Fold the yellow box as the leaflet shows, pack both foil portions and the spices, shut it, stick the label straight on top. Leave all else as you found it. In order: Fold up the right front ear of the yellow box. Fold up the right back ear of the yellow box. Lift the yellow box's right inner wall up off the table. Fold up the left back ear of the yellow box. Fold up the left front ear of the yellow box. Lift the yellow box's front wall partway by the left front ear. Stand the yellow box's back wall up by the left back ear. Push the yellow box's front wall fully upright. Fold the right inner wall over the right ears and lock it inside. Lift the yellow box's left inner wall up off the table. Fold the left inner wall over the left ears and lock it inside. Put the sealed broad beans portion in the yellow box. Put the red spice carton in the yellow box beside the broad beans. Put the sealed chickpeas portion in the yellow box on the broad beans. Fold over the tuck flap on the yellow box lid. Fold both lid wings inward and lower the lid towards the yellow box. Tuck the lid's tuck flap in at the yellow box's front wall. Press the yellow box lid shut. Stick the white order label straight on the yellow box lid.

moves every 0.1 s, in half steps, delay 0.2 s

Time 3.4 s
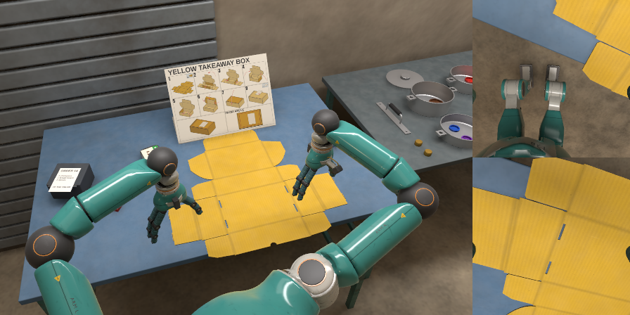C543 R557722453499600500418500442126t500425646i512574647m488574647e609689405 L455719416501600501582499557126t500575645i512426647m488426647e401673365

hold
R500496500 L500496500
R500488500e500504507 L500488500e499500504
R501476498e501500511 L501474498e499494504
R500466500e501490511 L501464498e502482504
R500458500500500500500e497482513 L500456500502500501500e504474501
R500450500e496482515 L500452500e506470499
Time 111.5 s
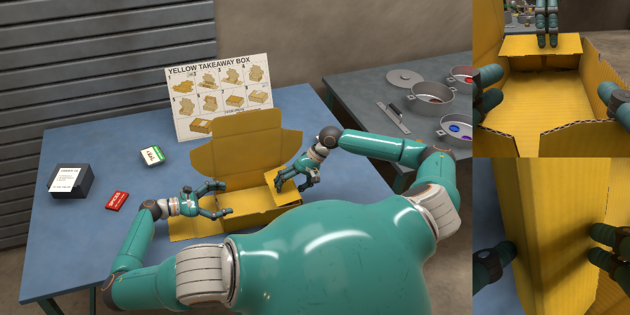C543 R540744469448585488417447481059t500463640i512539644m488539645e637694445 L487738455597505522522510403080t500549646i512453647m488450647e426723368

L497514500
Lm500502499
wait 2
R496506502502500491500
R494512501503500482500
R493514500507500478500
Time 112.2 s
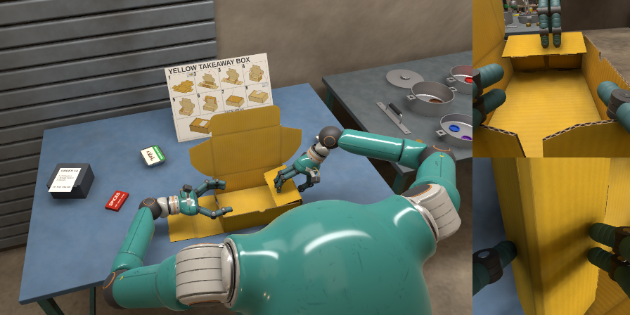C543 R540744469449585488417447481059t500463641i512539644m488539645e637694445 L487737456597505522522512403079t500548646i512453647m488453646e427722369

R494516501507500475500 Lm500500501
R494516501507500475500 Lt500501500
R493516500507500475500
R493516500505500476500
R494514501504502478500
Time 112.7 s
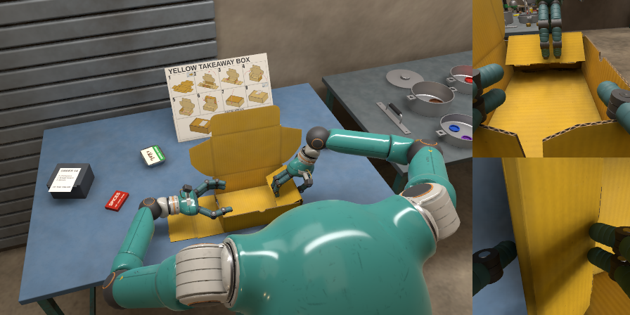C543 R539748469467594493408466478058t500464640i512539644m488539645e629692450 L487737456597505522522512403079t500548646i512453647m488452646e427722369

R497512500503500482500i500499500
R497510500504500488500
R499506502502500494500 Lm500499500
hold
hold
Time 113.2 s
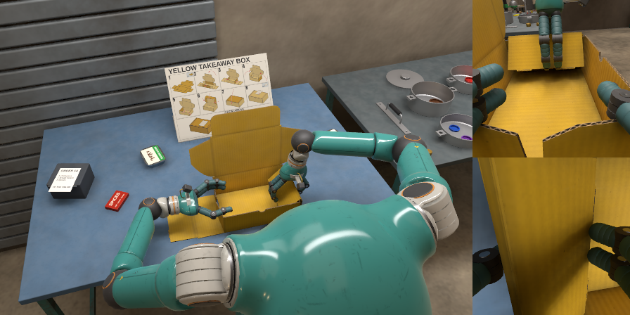C543 R538751468484599497404484478058t500464641i512539644m488539645e620691453 L487738456597505522522511403079t500549646i512453647m488453647e427722369

hold
hold
R499500502
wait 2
R500502503
R500506503
R503508502500500497500
R503510502 Lt500501499
R503512502500500497500 Lm500499499
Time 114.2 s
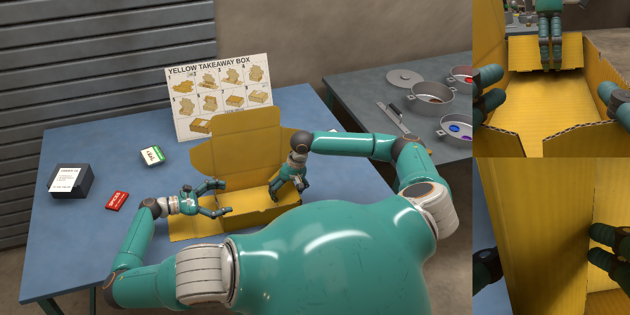C543 R538752469485599497404484478058t500464640i512539644m488539645e620691453 L487738456597505522522511403079t500549646i512453647m488453647e427722369

R506514502
R506512502502500497500
R503510502 Lt500502500
R502506501500500497500m500499500 Lm500498500
R502504501t500501500i500499500m500498500 Lt500502501
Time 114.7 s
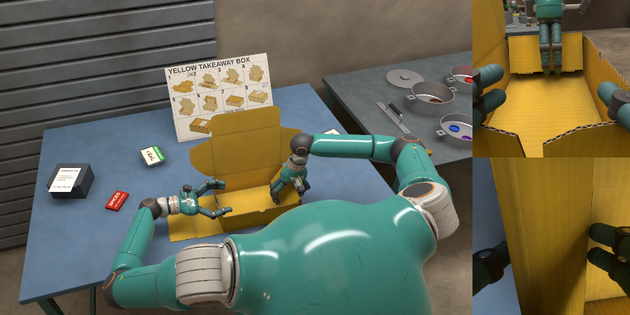C543 R540755469487599498403487478058t500464640i512539644m488539645e620692453 L487738456597505522522511403079t500548645i512453647m488453646e427722369

Rt500502500i500498500
Rt500503499i500497500m500497499
R499502502t500503499i500497500m500497499
Rt500503499i500496500m500496500
Rt500503500m500497500 Lt500501500m500499501
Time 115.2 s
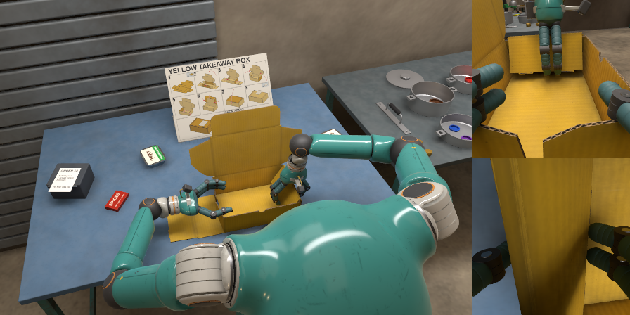C543 R540755469488599497403488478054t500466640i512538645m488537645e619692453 L487738456597505522522511403080t500550646i512453647m488452646e427722369

Rt500503499i500496499m500496499 Lt500499500
Rt500503499i500496499m500496499
Rt500503499i500496499 Lm500499500
Rt500503499i500496499m500497499
Rt500503499m500496499
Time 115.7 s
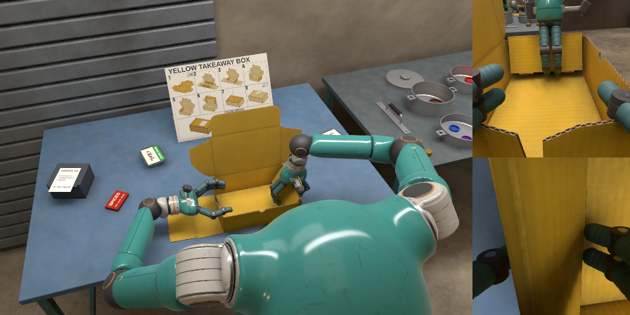C543 R540756469488599497403488478047t500470639i512534644m488534644e619692453 L487738456597505522522511403079t500549646i512453647m488452647e427722369

hold
Ri500497500 Lt500501500
Rt500502500
R502498501t500501500 Lm500500499
R503492502t500495503i500503501m500503501
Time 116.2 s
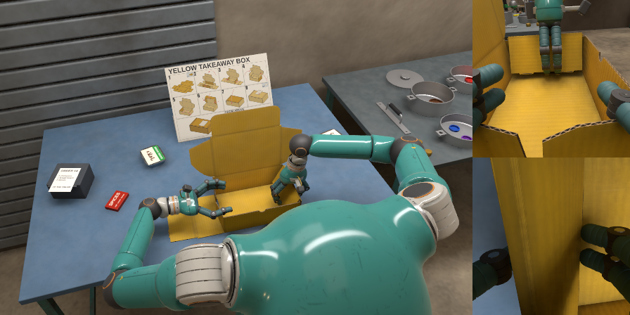C543 R540756469488599497403488478041t500473638i512531643m488531643e619692453 L487738456597505522522511403079t500548646i512453647m488452647e427722369

R503488502t500486505i500509501m500509502
R503488502t500483505i500511501m500512502 Lt500501499
R502492501t500487504i500510501
Ri500505501 Lm500499500
Lt500501500
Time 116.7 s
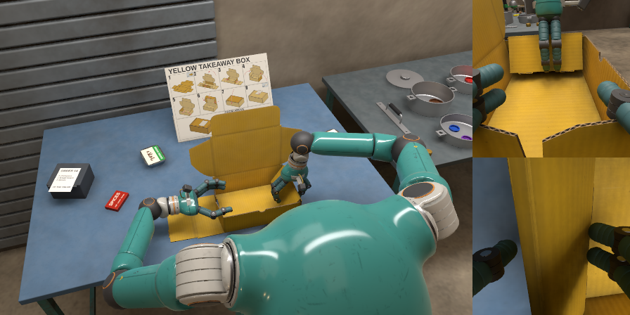C543 R541753469488599497403488478063t500460643i512540645m488540645e620691453 L487738456597505522522511403079t500549645i512453647m488453646e427722369

hold
hold
R499504502t500504494i500493491m500493491
R497506500501500498500t500510489i500488485m500488485
R497510500t500511486i500493493m500493493
R496510499500500497500t500509495i500502504m500502504 Lm500499501
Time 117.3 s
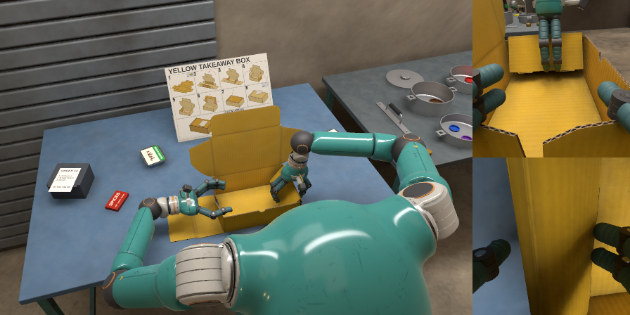C543 R541753469488599497403488478068t500457644i512542644m488542644e620691453 L487738456597505522522511403079t500549645i512453647m488453646e427722369

R496512499500500497500t500502504i500503507m500503507
R494512501501500496500t500497508i500499501m500499501
R496510502t500497503i500496498m500496498 Lt500501501
R496506502t500499499i500496497m500497497
R499504502t500501497i500498498m500498498
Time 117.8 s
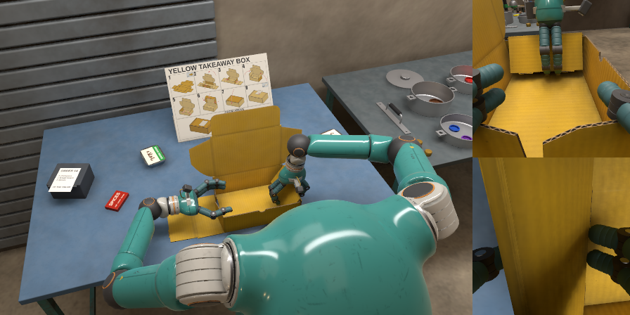C543 R540756469491600498403491478053t500466639i512536640m488536639e618692454 L487738456597505522522511403079t500549645i512453647m488452647e427722369

hold
Ri500499499 Lm500500499
hold
Ri500499499m500499499
Lt500500499
Rt500501499
Ri500498499m500498499
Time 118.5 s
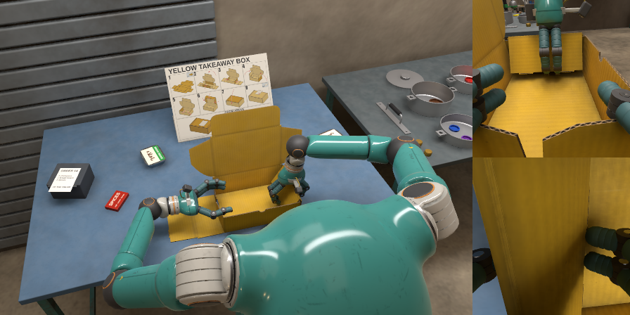C543 R539756469491600498403491478051t500466636i512534637m488534637e617693454 L487738456597505522522511403079t500549646i512453647m488453646e427722369

Rt500501499
Ri500498498m500498498 Lt500501500
Rt500500499
hold
Rt500501499i500499499m500499499
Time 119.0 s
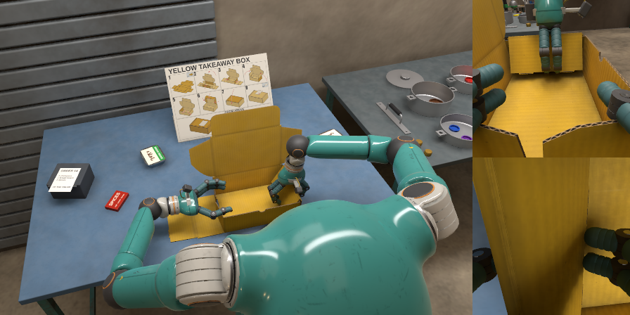C543 R539756469491600498403491478048t500467634i512533635m488532635e617693454 L487738456597505522522511403079t500549645i512453647m488453646e427722369

Rt500501499i500499499m500499499 Lt500501500
hold
Rt500501499i500499499m500499499
Ri500499499m500499499
Rt500500499i500499498m500499498
Rt500500499 Lm500498500
Ri500499499m500499499 Lm500498501
Rt500501499i500498499m500498499
hold
Rm500498499
Rt500500499i500499499m500499499
Rt500500498i500499498 Lt500501501m500500499
Rt500507498i500502500m500503500
R502504501499500502500t500513499 Lm500500499
R504504501499500504500 Lt500501500
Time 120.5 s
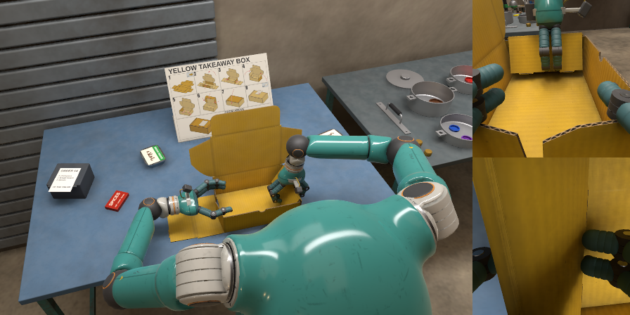C543 R539756469491600498403491478044t500470630i512531632m488530631e617693454 L487738456597505522522511403080t500549645i512453647m488452647e427722369

R504506501499500504500t500499499i500497499m500497499
R502506501499500504500t500502497i500490496m500491497
R502506501499500504500t500507495i500485494m500487496 Lm500501500
R505504504499500504500t500510494i500488496m500488496
R505504504499500504500t500511495i500491497m500490496
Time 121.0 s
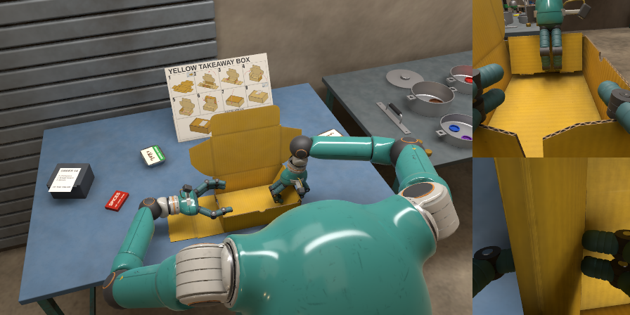C543 R540757469488599497403488478034t500477628i512528630m488528630e619693453 L487737456597505522522512403080t500549646i512453647m488452646e427722369

R503504502498500506500t500510497i500494499m500493498 Lt500500499
R502504501498500506500t500509498i500495499m500494499
R500502503t500508498i500495499m500494499
Rt500508498i500494500m500493499 Lm500500501
R496500499499500502500t500509498i500494500m500493499
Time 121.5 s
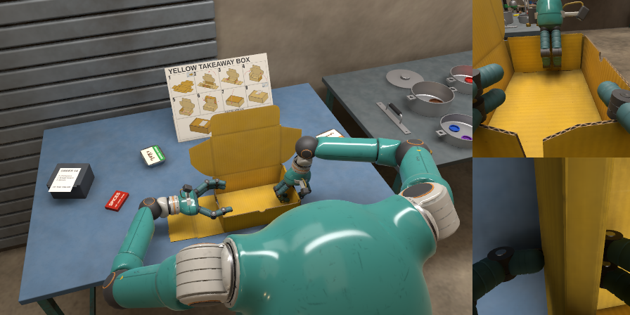C543 R542758470484599497404484478014t500487625i512517627m488517627e623694451 L487737456597505522522512403079t500549645i512453647m488452646e427722369

Ri500495500m500494499
Rt500507499i500496500 Lm500501500
Rt500504500i500499501m500497499
R494504498499498504500t500504499i500498500m500496499
R494506498496498515500t500509495i500494497m500492496
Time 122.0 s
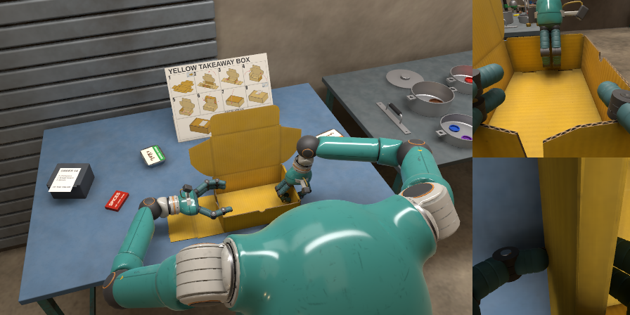C543 R543758470484599496404483478006t500490626i512513629m488513628e624694451 L487737456597505522522512403079t500549645i512453647m488452647e427722369

R497506498492500527500t500510495i500493497
R498506499491500531500t500511495i500492497m500490495
R498508499491500531500
R498514499491500531500i500491495m500489493e538516474 Lt500501501
R498520499494500528500t500510497i500490495m500488493
